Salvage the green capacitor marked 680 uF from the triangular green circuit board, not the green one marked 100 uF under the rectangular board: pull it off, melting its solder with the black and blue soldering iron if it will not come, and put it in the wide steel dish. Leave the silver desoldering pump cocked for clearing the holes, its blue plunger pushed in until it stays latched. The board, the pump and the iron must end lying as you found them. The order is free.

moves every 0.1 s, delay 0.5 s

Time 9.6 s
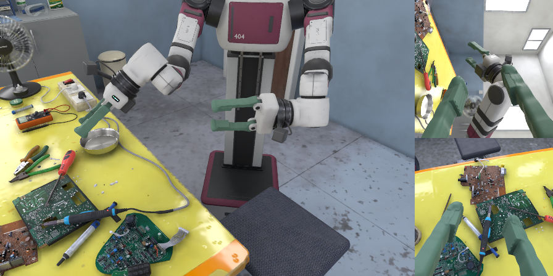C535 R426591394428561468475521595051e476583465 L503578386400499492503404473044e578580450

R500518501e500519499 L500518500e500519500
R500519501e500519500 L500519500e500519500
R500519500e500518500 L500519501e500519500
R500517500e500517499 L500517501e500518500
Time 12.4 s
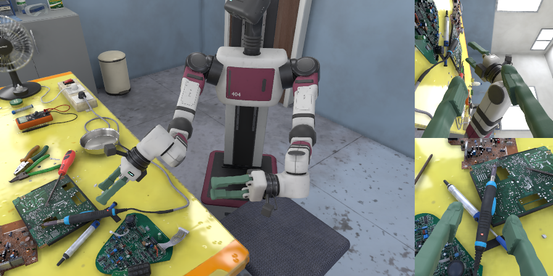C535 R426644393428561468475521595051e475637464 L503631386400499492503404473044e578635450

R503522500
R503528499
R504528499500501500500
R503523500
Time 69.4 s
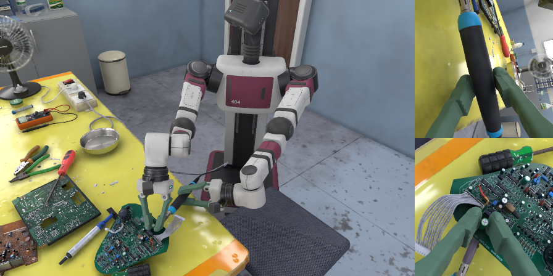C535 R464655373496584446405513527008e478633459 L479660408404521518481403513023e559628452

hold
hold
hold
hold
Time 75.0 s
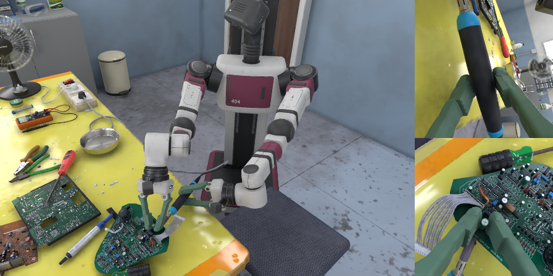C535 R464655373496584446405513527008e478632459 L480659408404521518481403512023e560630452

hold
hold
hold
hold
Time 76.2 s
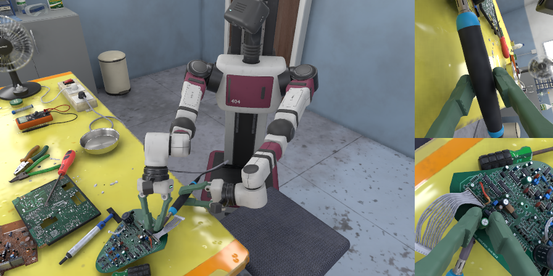C535 R464655374495584446405513527008e478632459 L480659407404521517481403512023e560630452

hold
hold
hold
hold
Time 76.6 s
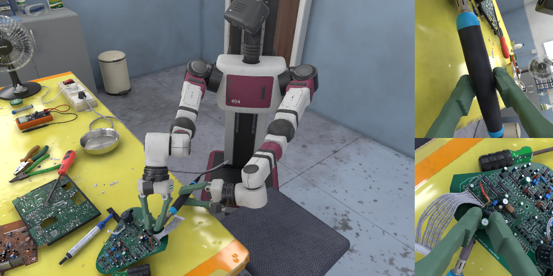C535 R464655373495584446405513527008e478632459 L480659407404521517481403512023e560630452

hold
R500497500
R499494500
R499491499
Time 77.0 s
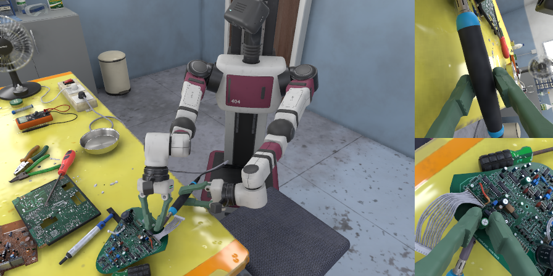C535 R464655373495584446405513527008e478632459 L480659407404521517481403512023e560630452

R499490499
R499488499
R499488500
R500492500
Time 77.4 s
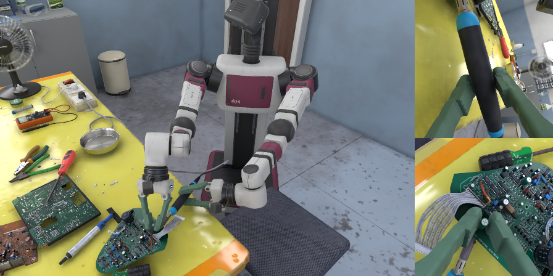C535 R464654373496584446405513527008e478631459 L480659407404521517481403513023e560630452

R500496500
hold
L500499500
hold
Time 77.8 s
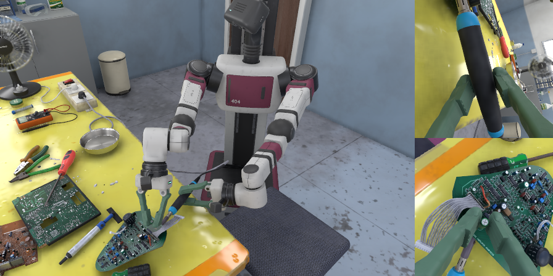C535 R464650373496584446405513527008e478629458 L480659408404521517481403513023e560630452

R498500502500501500500 L500499500500500500500
R492500508500503502500 L500499500501500500500e501504500
R486500514499504503500 L500499500503500499500e501501501
R484500516499505503500 L500500501504499498500e495483498
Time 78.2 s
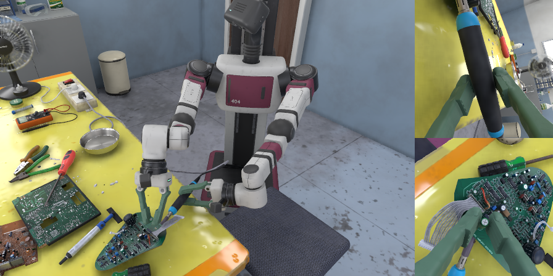C535 R464648373496584446405513527008e478627458 L480659408404521517481403513023e560630452

R483499516499506503500 L500499501504498498500
R483499516499506503500 L502500501505498497500
R484500516499505503500 L503501500506499497500
R484500515499505503500 L503500500506500498500
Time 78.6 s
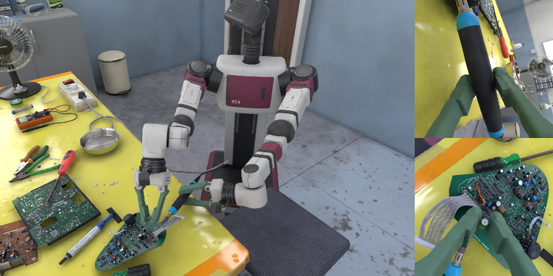C535 R460648376492583445405511531008e476632459 L480659407404522518480403510023e560631452

R484500515499506503500 L502500500506500498500
R483500516500506503500 L502501500505500498500e505521502
R484500516500505503500 L502501501505500498500e506524504
R484499516499505503500
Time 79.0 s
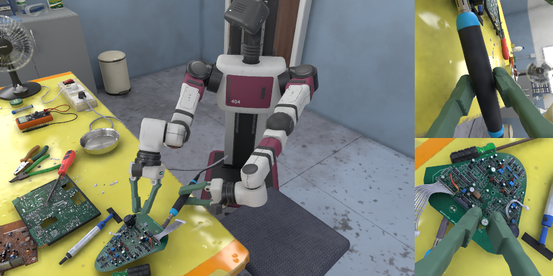C535 R454648382484582445408508538008e473637461 L480659408404524517476403503023e558623451

R484499516499506503500 L501499500501499500500e498494498
R483500516499506502500 L501499500502499499500e497491497
R484500515499505503500 L501500500502500498500e500501501
R485500514499505503500 L501501503502501499500e504522506
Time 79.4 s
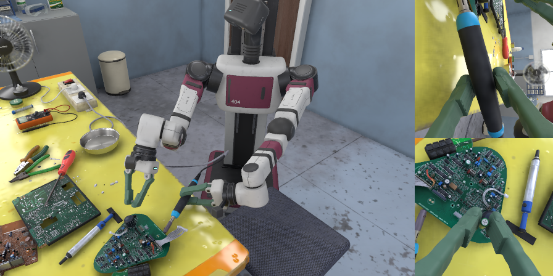C535 R447648389476580445411504545008e470643465 L481660408405526519473404494023e560628451

R488499512499504502500 L503500507e507536511
R494499506500502501500 L505499509
L507499511499501501500
R500500500 L507499511499502501500
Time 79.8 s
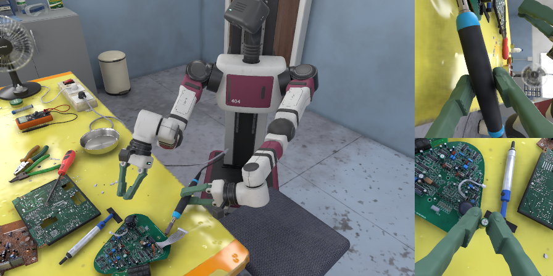C535 R439648397467578446415501553008e465648470 L481660408406527520470405490023e560630452

L508499509500503501500
L509498509500503500500
L509495508500503500500
L508492506500504500500
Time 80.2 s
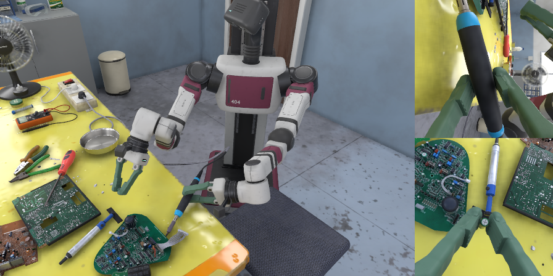C535 R435648400464577447417500556008e463650471 L484660411406527521470405490023e563644456

L507491503500504500500
L504494502
hold
hold
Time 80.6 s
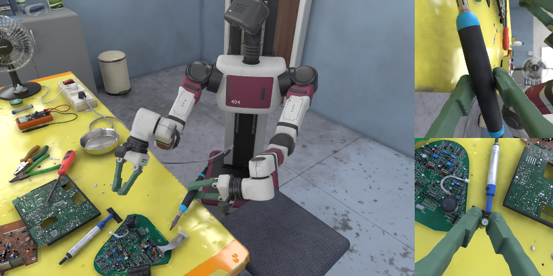C535 R435648400464577447417500556008e463650471 L487659415407527524470405491023e565650458

hold
hold
hold
L500499500
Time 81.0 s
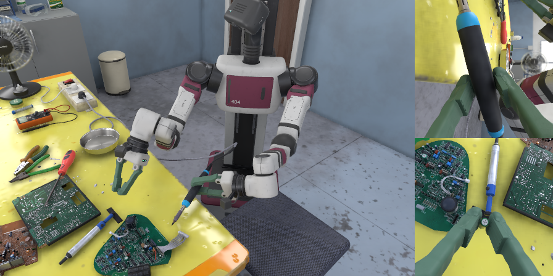C535 R435648400464577447417500556008e463650471 L489657416408527527470405492023e566649457

Re501499502 L500496500e500495499
R500500501e501498503 L500493500e500491499
R500501501e502497504 L500490500e500489500
Re502496505 L500487500e500487500
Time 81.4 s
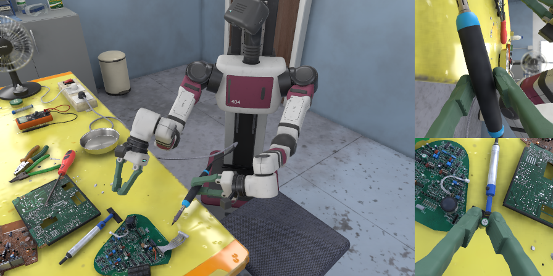C535 R435648400464577447417500556008e463650471 L489657416408527527470405492023e566649457

Re503494506 L500484500e500484500
R501500500e503493507 L500481501e500482500
Re504492507 L500480501e500481500
Re503491507 L501480501e500480500
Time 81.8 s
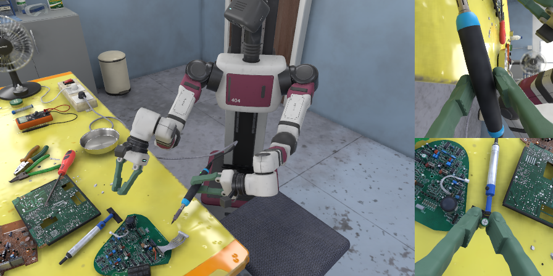C535 R435648400464577447417500556008e463649472 L489654416408527527470405492023e566646457

Re503491508 L501481500e500479499
Re503491507 L500481500e500480499
Re503491506 L500482500e500482499
Re503492506 L500484500e500484500
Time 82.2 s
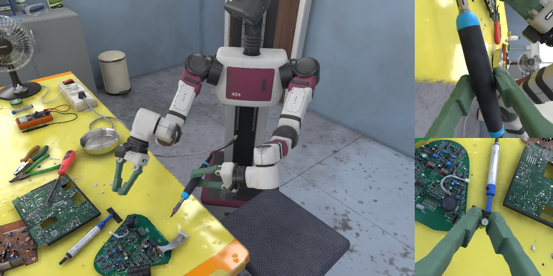C535 R435648400464577447417500556008e465645475 L489646416408527527470405492023e566638457

R500499500e502493505 L500486500e500486500
Re502494503 L500489500e500489500
L500493501e500494500
L500496501
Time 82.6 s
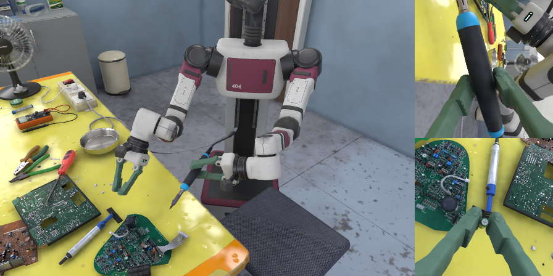C535 R436648400464577447417500556008e466642477 L489639416408527527470405492023e566632457

R500499501
hold
L501499500
hold
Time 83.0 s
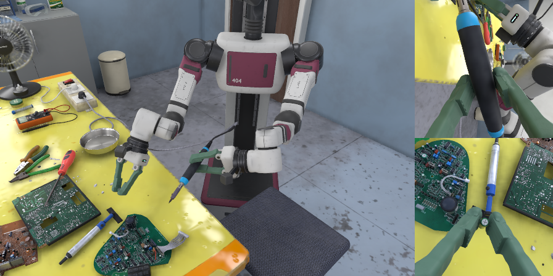C535 R435648400464577447417500556008e467639479 L489633416408527527470405492023e566626457

hold
R494499510500503500500
R485500522499507500500
R477501533499510500500
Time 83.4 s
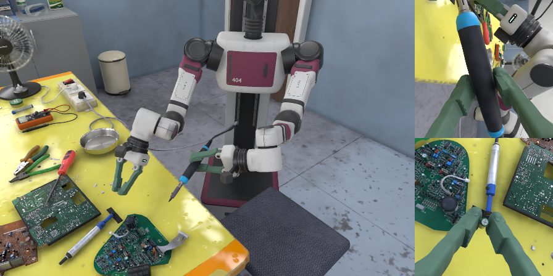C535 R435648400464577447417500556008e467639479 L489633416408527527470405492023e566625457

R472501540500512501500
R471500543500513501500
R471500544500514501500
R470501544500514500500
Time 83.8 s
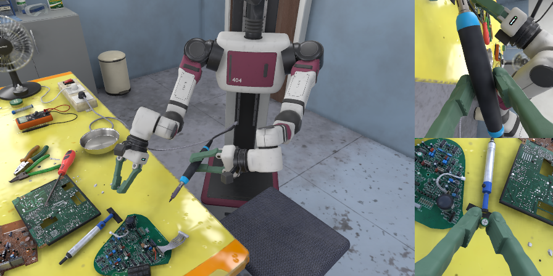C535 R433648405461576448420500560008e465641482 L489633416408527527470405492023e566625457

R470501544500513500500
R470501545500513501500
R470500545500514501500
R470500544500514500500
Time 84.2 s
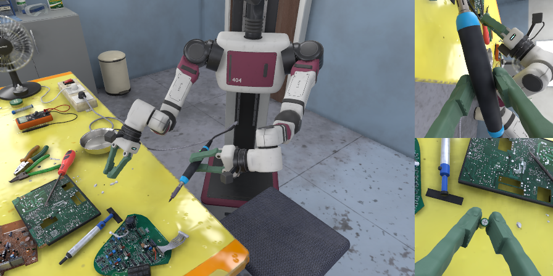C535 R420648423451575456433500574008e455645495 L489633416408527527470405492023e566625457

R471501544500513500500
R474503545500512500500
R476504547500512500500
R479506547500511500500
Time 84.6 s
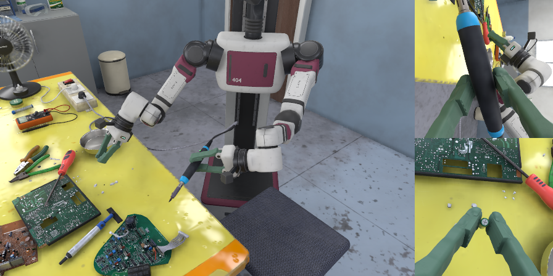C535 R407649443443574466449500586008e442643511 L489633416408527527470405492023e566625457

R483508546500510500500
R488508538500507500500
R492506527500505500500
R496503515501503499500 L500500500
